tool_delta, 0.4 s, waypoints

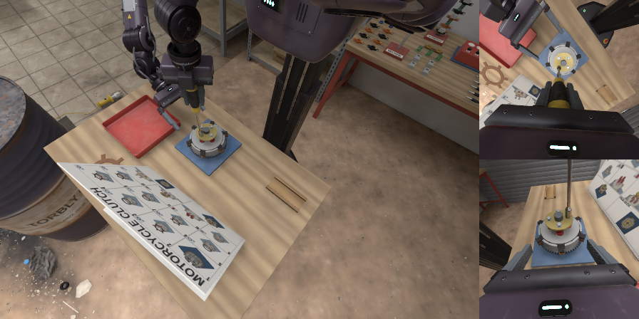R -150 603 490, 64 54 -55, -66 0 -75, 110. L -103 437 414, 0 100 0, 100 0 -1, 29. Base. Camera 1539, 4 88 47, 100 -4 0

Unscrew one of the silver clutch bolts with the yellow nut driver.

R500500500 L499499500499500398471 B500500500
